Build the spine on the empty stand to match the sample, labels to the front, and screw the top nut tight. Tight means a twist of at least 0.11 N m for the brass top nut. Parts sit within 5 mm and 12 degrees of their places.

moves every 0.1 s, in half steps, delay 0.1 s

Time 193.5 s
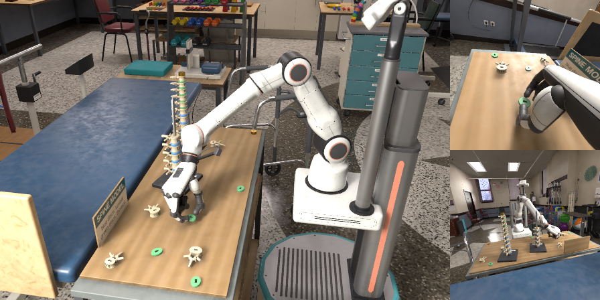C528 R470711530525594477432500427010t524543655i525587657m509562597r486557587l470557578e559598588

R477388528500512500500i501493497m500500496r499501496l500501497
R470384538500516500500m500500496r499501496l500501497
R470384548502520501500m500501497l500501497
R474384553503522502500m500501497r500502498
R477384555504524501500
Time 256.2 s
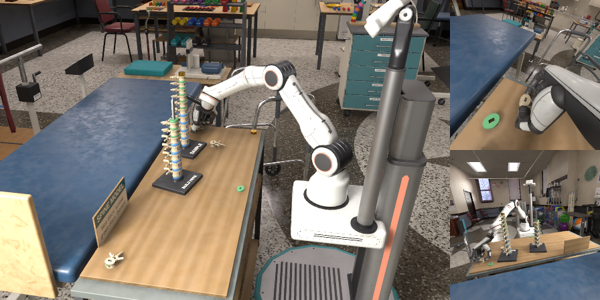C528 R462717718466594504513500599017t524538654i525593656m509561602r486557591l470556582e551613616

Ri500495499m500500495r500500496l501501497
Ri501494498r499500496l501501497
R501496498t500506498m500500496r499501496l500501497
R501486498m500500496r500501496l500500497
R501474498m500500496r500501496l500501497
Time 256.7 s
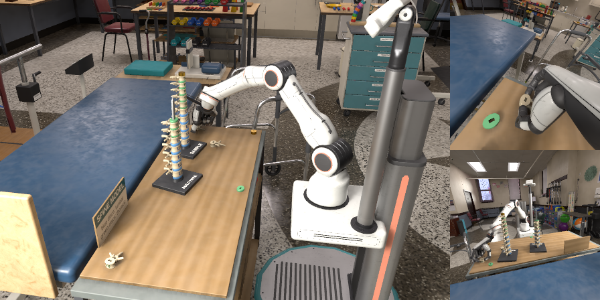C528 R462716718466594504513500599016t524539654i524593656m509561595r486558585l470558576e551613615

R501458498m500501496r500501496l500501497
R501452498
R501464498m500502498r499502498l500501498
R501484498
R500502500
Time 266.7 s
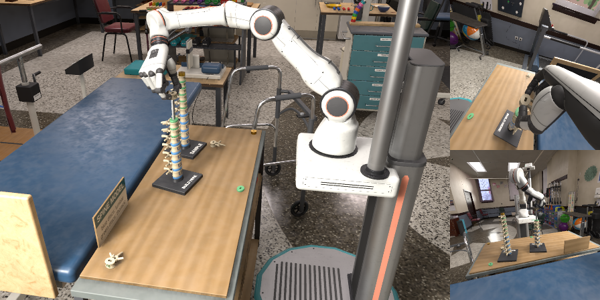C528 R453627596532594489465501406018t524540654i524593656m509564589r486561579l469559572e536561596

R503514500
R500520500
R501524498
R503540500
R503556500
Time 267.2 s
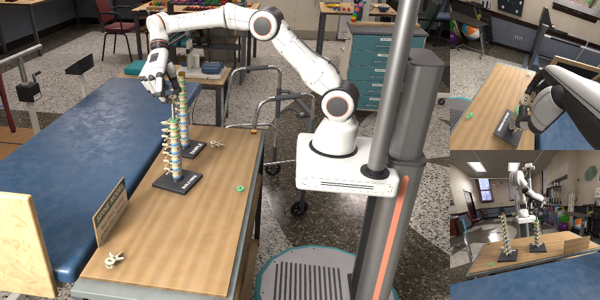C528 R453632596532594489465501406018t524540654i524593656m509564589r486561579l469559572e535562596

R502562501
R502556501
R503538500
R503520500t500504499i500495498
R503506500t500501500i500498500
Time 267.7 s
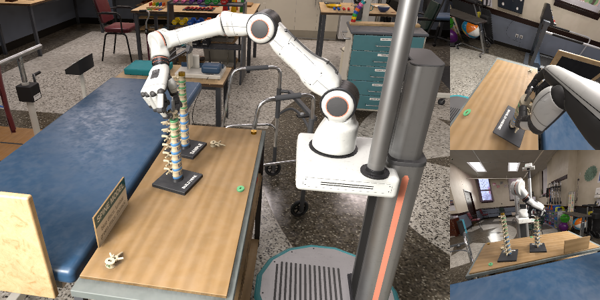C528 R453647596532594489465501406018t524540654i524593656m509564589r486561579l469559572e533565597

R502502501t500499500i500501500
Rt500499500
Rt500498500i500502500
Rt500498500i500502500
Rt500497500i500503500
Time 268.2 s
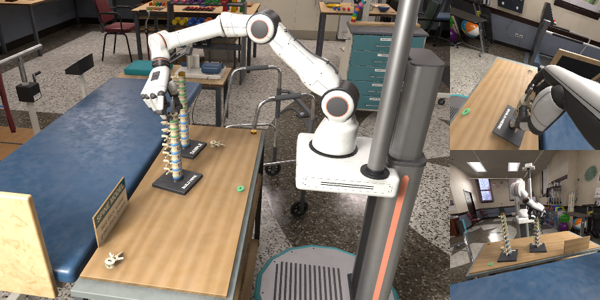C528 R453648596532594489465501406022t524537654i524595657m509564589r486561579l469559572e533565597

Ri500503500m500499502r500499501l500499501
Rm500499508r500498506l501498505
R503496500m500497510r500498505l500498504
R502482501m500498510r500498508l501498507
R498466506500502500500t500503501i500497500m500500509r500498510l501498509
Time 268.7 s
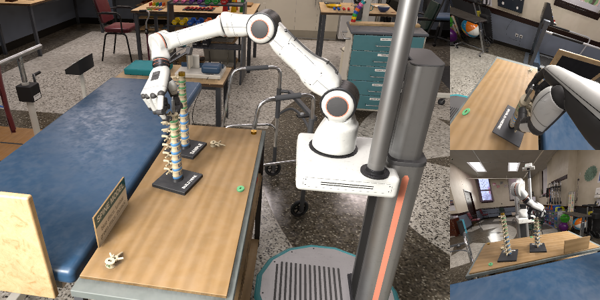C528 R453646596532594489465501406024t524534654i524598657m509561599r486558586l469557577e533564597

R496446526498508503500t500504500i500497499m500501505r500499507l501499507
R498432550495516506500t500503500i500498500m500501503r500500504
R505428581493526510500i500498499
R515434602490534510500i500499500
R526444613491538513500
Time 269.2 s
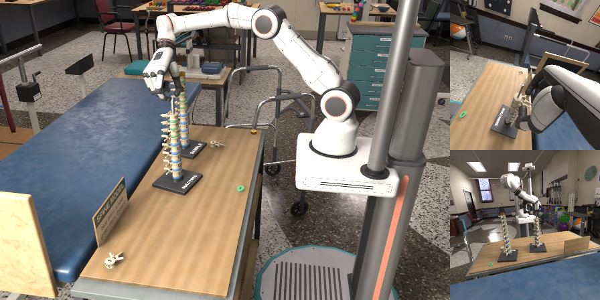C528 R453630612523595479448494415019t524538655i524595656m509562605r486558594l470556584e540561604

R535452615491540513500i500501500
R545458615492540514500
R551468614493540512500
R559482612495542511500
R565496607493540510500
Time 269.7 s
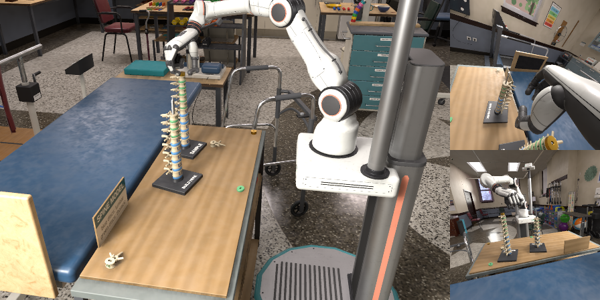C528 R464620642501594467422480441019t524538655i524596656m509562605r486558594l470556584e557553613

R573516600494538505500
R576536593496536502500
R578556577496532499500
R579572565495528496500
R578584552498526493500
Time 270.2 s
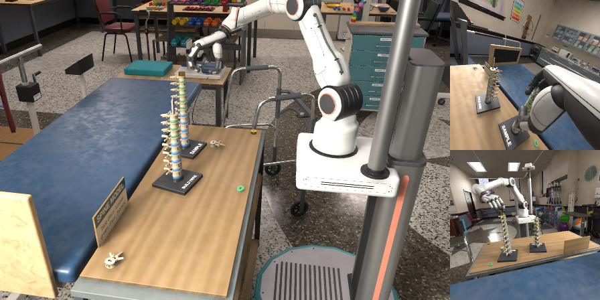C528 R483631666487592463408475470019t524538655i524596656m509562605r486558594l470556584e570551619

R572590540498524493500
R570596533496522492500
R568602530497520490500
R566602526500522490500
R565604523500524490500
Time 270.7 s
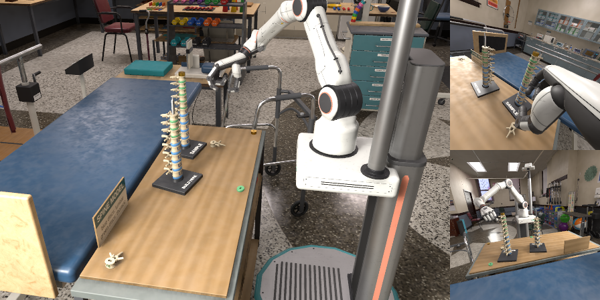C528 R502658676485591462402481492019t524538655i524596656m509562605r486558594l470556584e576553625

R565604523500526490500
R564604524500528490500
R565602523501530488500
R569602521502530487500
R569598518502530487500
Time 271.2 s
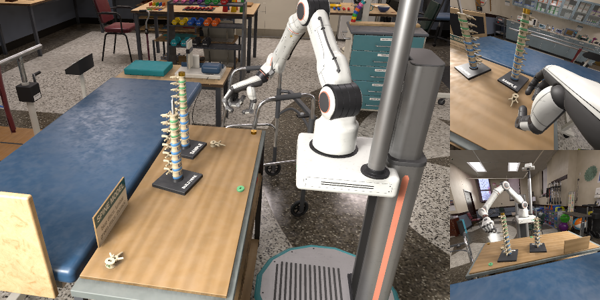C528 R519686683484592464402490519019t524538655i524596656m509562605r486558594l470556584e581559633

R567592517502530487500
R561578512502526487500
R550560507504520488500
R538542503504514491500
R526528502505510494500
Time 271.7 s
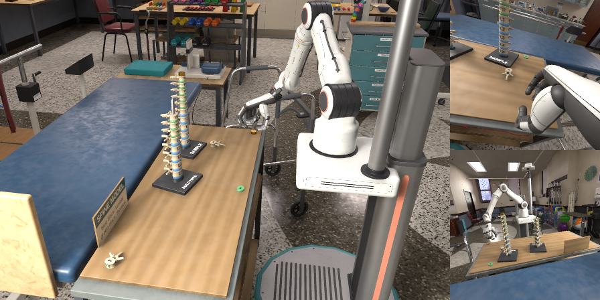C528 R535706686485593467408499540019t524538655i524596656m509562605r486558594l470556584e586564638

R512514501502506497500
hold
hold
hold
hold
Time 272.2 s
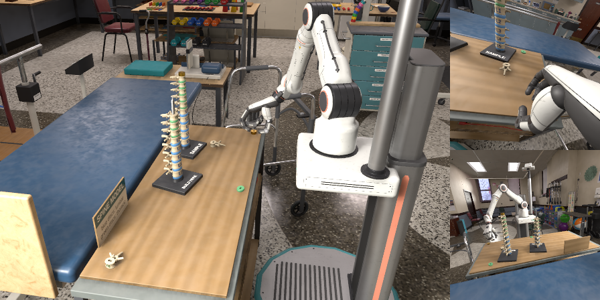C528 R536708687485594469409500542019t524538655i524596656m509562605r486558594l470556584e587564639

hold
R500498497
R498498496
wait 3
B500502500
B500509500
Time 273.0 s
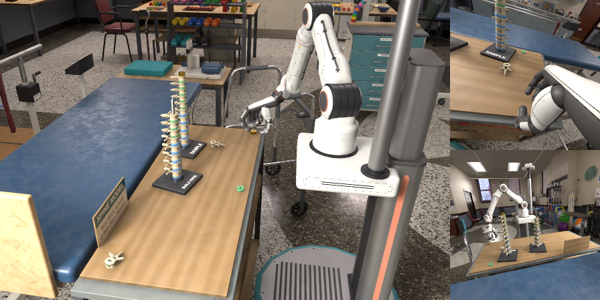C528 R536708686485594469409500542019t524538655i524596656m509562605r486558594l470556584e586564638

B500519500
B500529500
B499538500
B499547500
B499553500
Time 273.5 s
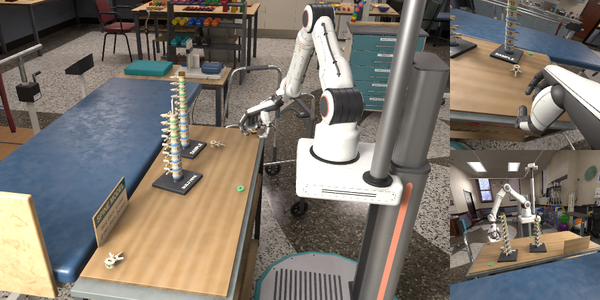C528 R534708672485594468409500542019t524538655i524596656m509562605r486558594l470556584e585564627

B500559499
B499563499
B499566500
B499568500
B499568500
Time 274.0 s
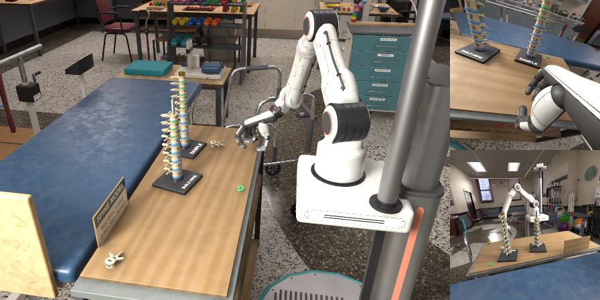C528 R528708636485594469409500542019t524538655i524596656m509562605r486558594l470556584e578564588

B499568500
B499565500
B499560499
B499554499
B500547500
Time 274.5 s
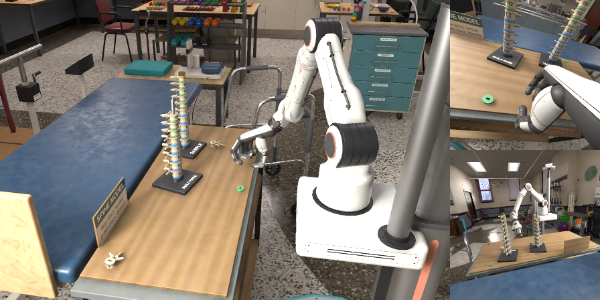C528 R523707602485594469410500543019t524538655i524596656m509562605r486557594l470556584e573564554

B500539500
B500530500
B500520500
B500511500
hold
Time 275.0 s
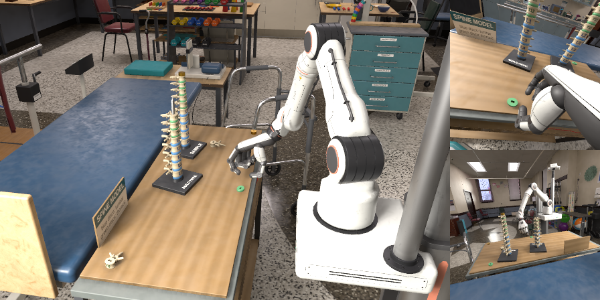C528 R520707588485594469410500543019t524538655i524596656m509562605r486558594l470556584e571564540

hold
hold
hold
hold
R494504488
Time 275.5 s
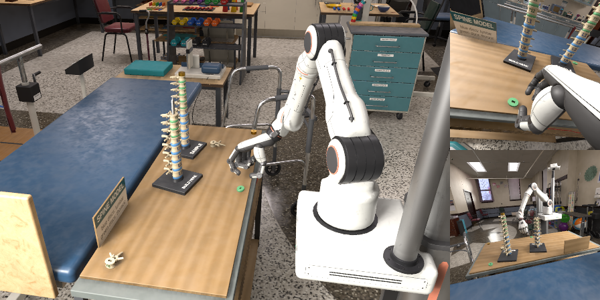C528 R520708588485594469410500543019t524538655i524596656m509562605r486558594l470556584e571564540

R488510476
R480524466
R479534465
R486536475
R494526488t500503500i500498500
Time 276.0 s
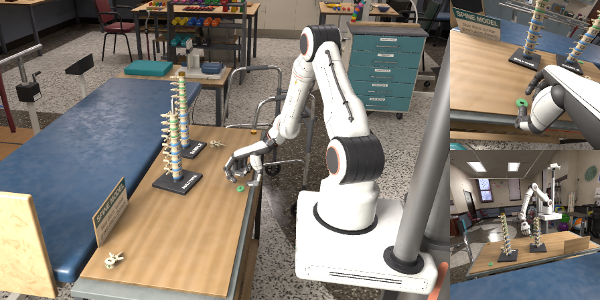C528 R516715581485594469409500542019t524538655i524596656m509562605r486558594l470556584e567566541

R499516494t500505500i500496500
R500506497i500496500
Ri500496500
Rt500501500i500496500
Rt500501500i500496500
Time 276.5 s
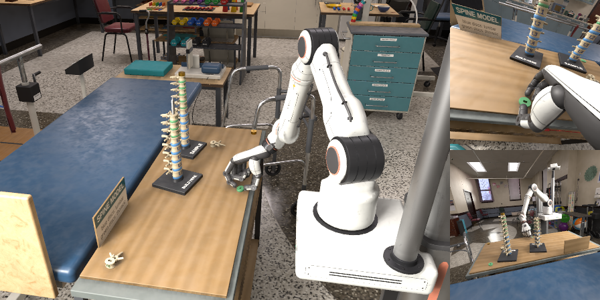C528 R515717581485594469410500543012t524543655i524591656m509562605r486557594l470556584e567568542

Rt500502500i501495500
Rt500503500i501495500
Rt500499500i500499500
Rt500502498i500498498m500500499r500500499l501500499
Rt500504497i500496497m500500495r500500496l501500496
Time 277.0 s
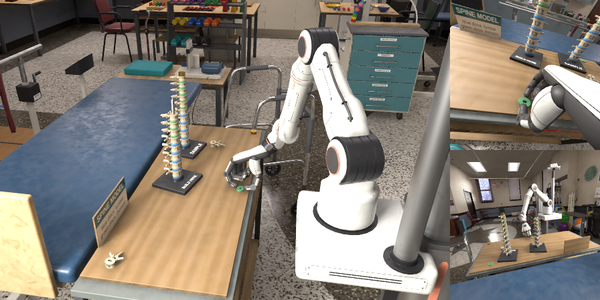C528 R516717581485594469410500543010t524543655i525588657m509562605r486557594l470556584e567567542

R501496498t501506498i501495498
R501480498m500500495r500500496l501501496
R497460500i501494498m500500496r500500496l501501496
R486432509499498502500t501506498m500500496r500500496
R473410520498496503500m500500496r500501496l500501497
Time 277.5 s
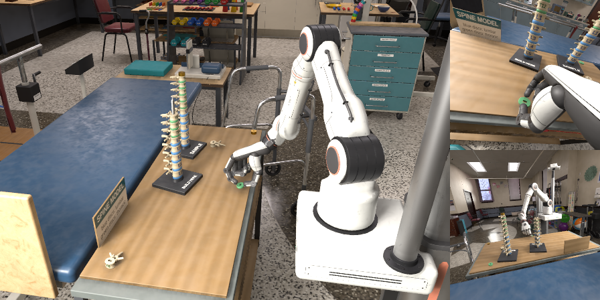C528 R514709582485594469409499542010t525544655i525588657m509562597r486557586l471557578e567563538

R452400535496496505500m500500496r499501496l500501497
R434402543495494506500m500500496r499501496l500501497
R423406548494494505500m500500496r499501496l500501497
R423406548494494505500
R425400542495494504500m500502498r500502498l500501498
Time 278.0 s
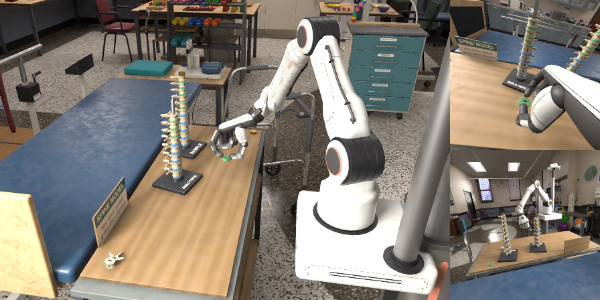C528 R497683593483592464407497538010t525544655i525588657m509562591r486559581l469559573e563558533

R430398538
R430392535497498500500
R432392529498500499500m500500499r499502499
R434392526500500497500
R435390524
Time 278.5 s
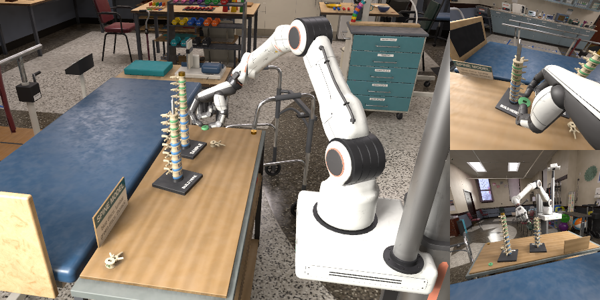C528 R479655603485591462407500536011t525544655i525588657m509564589r485561579l469559572e557558531

R436388523502502497500
R440388521505506496500
R444388516507506500500
R449398509507506500500
R458426497507506500500
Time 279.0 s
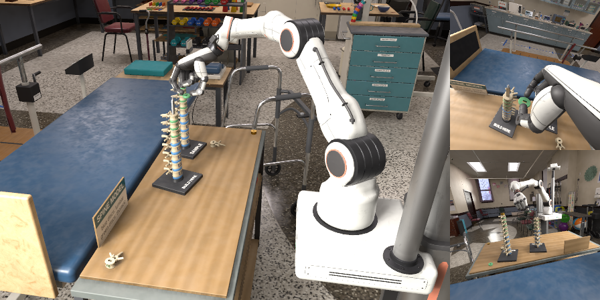C528 R463626608487593466408502540011t525544655i525588657m509564589r485561579l469559572e551559529

R466456485506504502500
R478486476
R486504472
R493508480
R500502490500502500500
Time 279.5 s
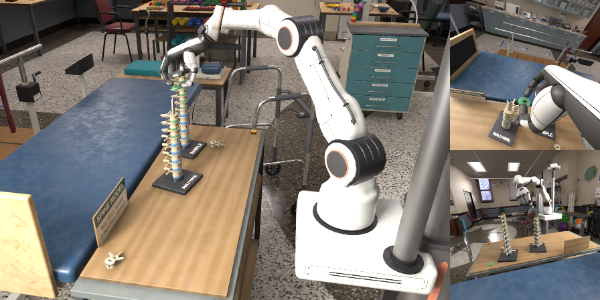C528 R456622604486594468409500542011t525544655i525588657m509564589r485561579l469559572e550557526

hold
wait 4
R504496498
hold
hold
R502498497
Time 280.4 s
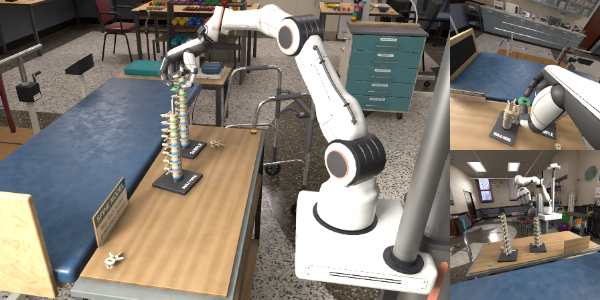C528 R456622604485594469409500542011t525544655i525588657m509564589r485561579l469559572e550556525

hold
R500498493
R497498483
R494500471
R489502460
R490506463
R494512474
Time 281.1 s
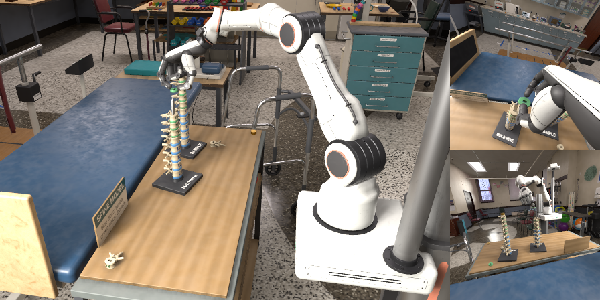C528 R454622598485594469409500542011t525544655i525588657m509564589r485561579l469559572e551552520

R498512486
R500510493500498500500
R501508496
R501506498
R501504498
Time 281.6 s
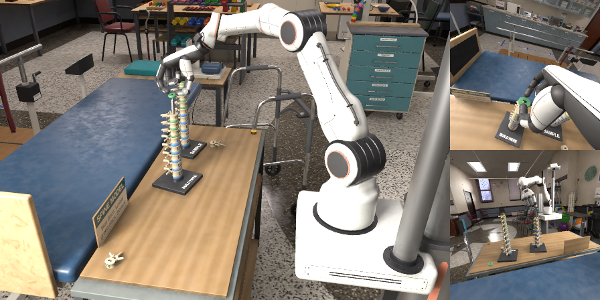C528 R453626595486594469409500542011t525544655i525588657m509564589r485561579l469559572e551552520

hold
hold
hold
R502504497
R502512497
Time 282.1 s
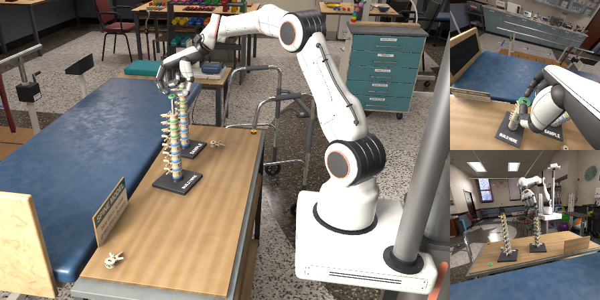C528 R453627596486594469409500542011t525544655i525588657m509564589r485561579l469559572e550552520

R502518497
R502518497
R504524498
R504534498
R502548497t499506498
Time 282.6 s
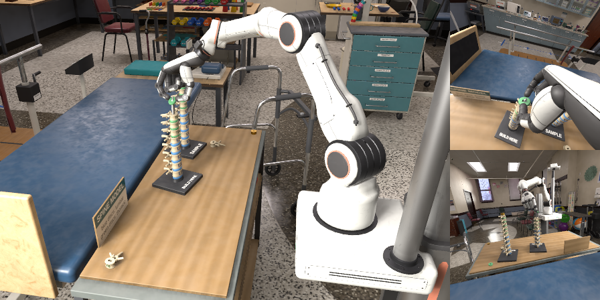C528 R453632596485594469409500542011t525544654i525588656m509564589r485561579l469559572e550553521

R502560497
R501552496
R500524497t501503499
R502504497t501498500i500502500m500499504r500499502l501499502
Rt500492502i499509502m500499508r500498506l501497507
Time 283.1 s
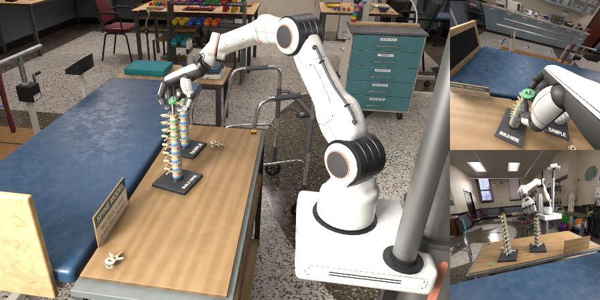C528 R453642595486594468409500541002t525549652i526582654m509563590r485561580l469559572e549555522

Rt499489502i498512502m500499514r501495510l501498508
Ri498510502m499499513r500497510l501498509
Rr500499507
Rt500498500r500500503l501499504
R501498498r500500502
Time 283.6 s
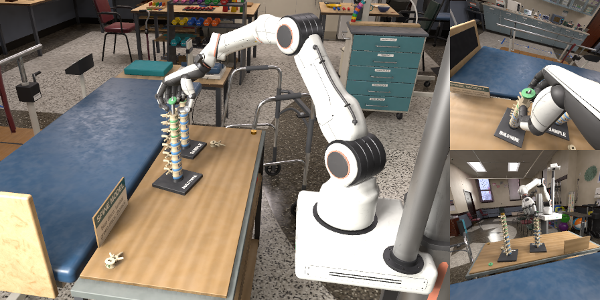C528 R453642595486594468409500541019t524538654i524596657m508562606r486557593l470555584e549554522

hold
Rt500497500i500503499
hold
Ri500502500
R502496497
R502486497
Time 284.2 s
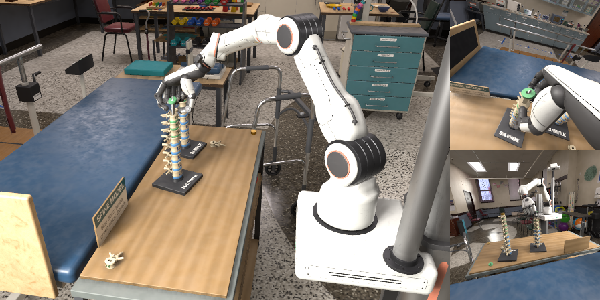C528 R453642595486594468409500541024t524535654i524598656m508562606r486557594l470555585e549555522

R502472497
R503452500
R503438500
R503430502
R507436508
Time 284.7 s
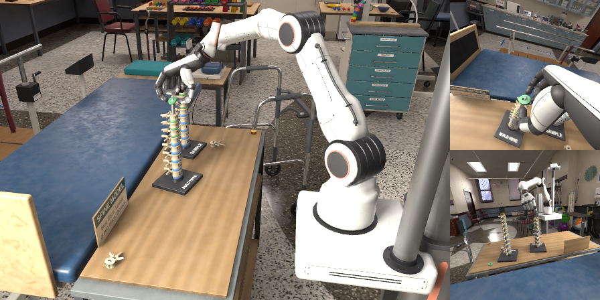C528 R454630596486594469409500542024t524535654i524598657m508562606r486557594l470555585e550552520

R509456514
R510478517500500500500
R508494513
hold
hold
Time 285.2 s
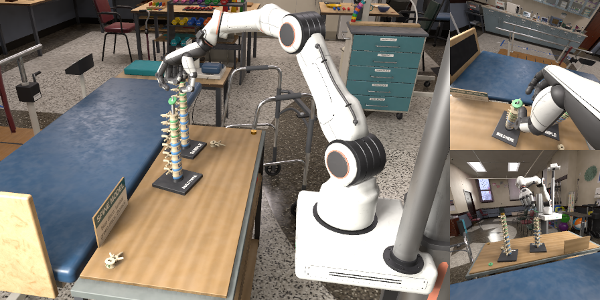C528 R455624600486594469409500542024t524535654i524598657m508562606r486557594l470555585e551553522

Rt500505500i500497500
Rt501507500i501495500
Ri501495500
Rt500502500i500495500
Ri500495500
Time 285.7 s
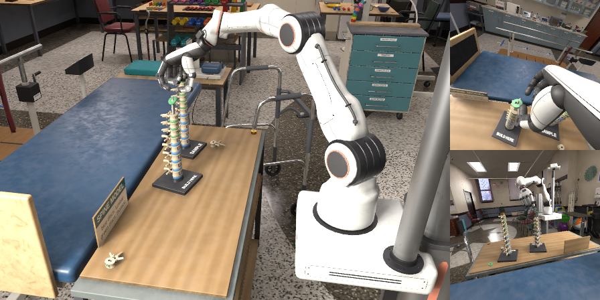C528 R455624600486594469409500542015t525541654i525594657m508562606r486557594l470555585e551554522

Rt500501500i500495500
Rt500502500i501494499
Rt500503500i501494499
Rt500504500i500495500
Ri500495500
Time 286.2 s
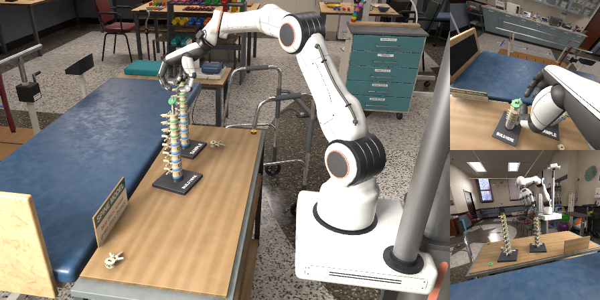C528 R455624600486594469409500542008t524544654i525585657m508561606r486557594l470555585e551554522

Rt500503500i500495500
Rt500503500i501495500
Rt500504500i501495500
Rt500504500i501495500
Rt500504500i500494500
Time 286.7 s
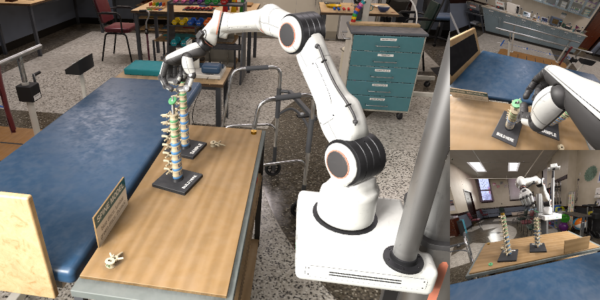C528 R455624600486594469409500542000t524550655i526579657m508561606r486557594l470555585e551554522

Rt500504500
Rt500504500
Rt500504500i501498499
R502498497t500504500
R502504497t500505500
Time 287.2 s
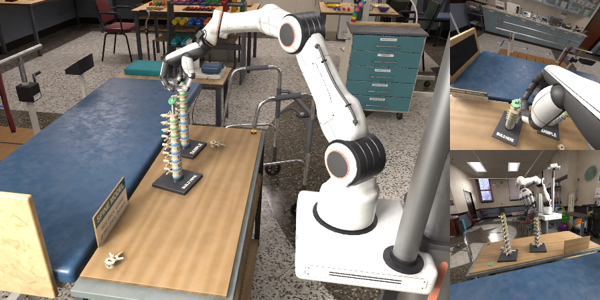C528 R455624600486594469409500542000t524555655i527575657m508561606r486557594l470555585e551554522

R502512497t500500499
R502518497t500501499i500496499m500500497r500501498l500500498
R501520498t500501499m500500496r500501496l500500496
R501518498t501503499i501496498m500500495r500500496
R502516497i501498499m500500496r500500496l501501497
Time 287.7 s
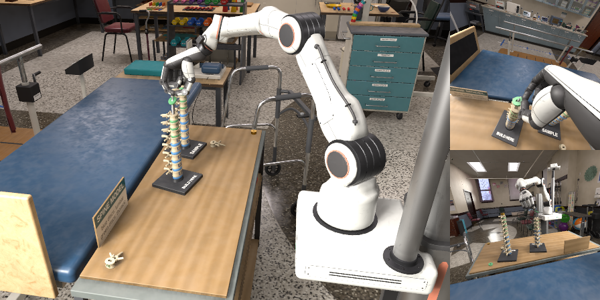C528 R455629600486594469409500542000t524556655i527573657m509562602r486557591l470556582e550554522

R502508497m501500496r500501497l501501497
Rt500502499r500501497
Rm500501498r500501498
hold
R502494497
R500480497
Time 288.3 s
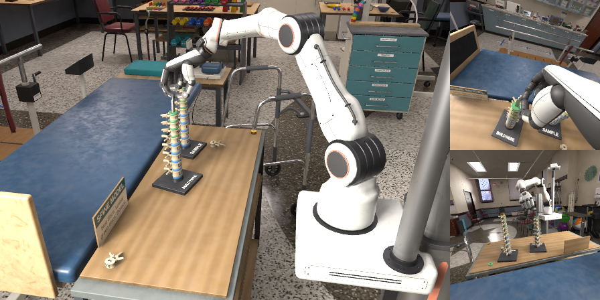C528 R455630600486594469409500542000t524556655i528573657m509562597r486558586l470557578e550554523

R501466498500502500500i500499499
R504464508500504497500
R513478519499510494500
R518506536500518493500
R525534550499524492500t500501499
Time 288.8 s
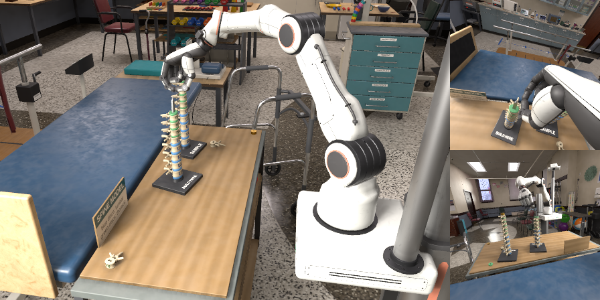C528 R456625602487594469411502545000t524556654i528574657m509563597r486558586l470557578e550554523

R533560564498530489500t500496500i500505500m500499502r500500501l500500501
R539576573499536487500t499485500i498516500m500499506r500500503l500499502
R542584578501538488500t499480500i497522500m500500508l501498504
R545584577503540490500t499483501i497518500r499500503l501498504
R548582577501542491500t500491500r499500503l500500503
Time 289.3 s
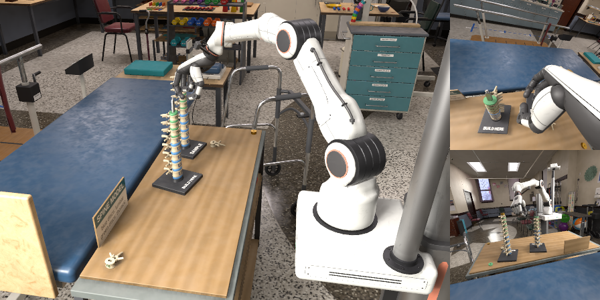C528 R465641620487595471428512569011t524543654i526589657m509562603r486558589l470555581e550560529

R549582578502544494500t501498500m500500501r500500503
R549584578505544496500r500500503l500501502
R548584577507542498500i499500499r500499502
R547584574510540497500
R547586571513540499500
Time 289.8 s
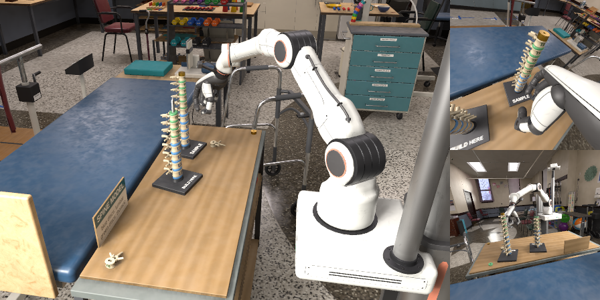C528 R479666644481596478464514592024t524535655i524598656m509562606r486557594l470556585e550572540

R550586571512540504500t499500500
R556584573512540507500
R558582570513538509500
R556580563515534511500
R543574549512528511500
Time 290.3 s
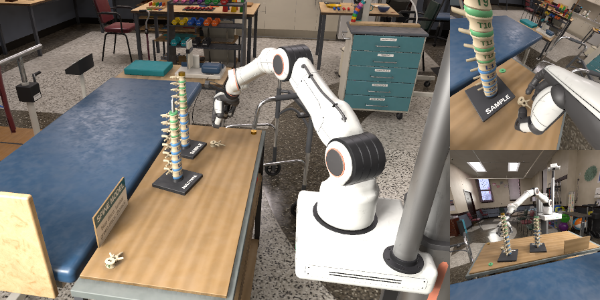C528 R492689664471595495498505600024t523535655i524598656m509562606r486557594l470556585e551585548

R526568532509520509500
R510556517506512505500
R498542506
R494520501
hold
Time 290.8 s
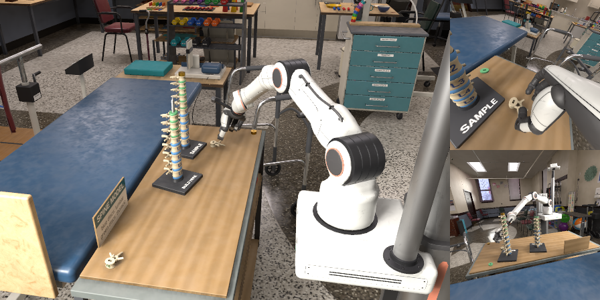C528 R495705671465594503510501599024t523535655i524598656m509562606r486557594l470556585e551594551

hold
hold
R489504502
R472514507
R466534510
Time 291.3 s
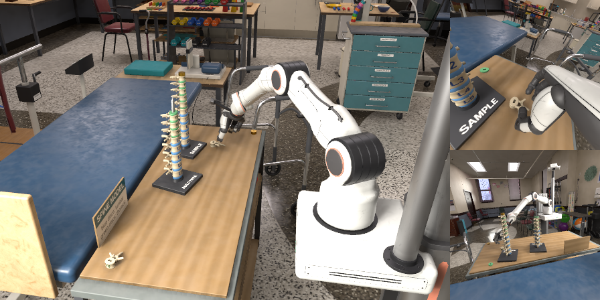C528 R494705672466594504510500599024t523535655i524598656m509562606r486557594l470556585e550595552

R469548509
R482546504
R494534501t501503500i500498500
R500516500t501505500i501496500
Rt501505500i501496500
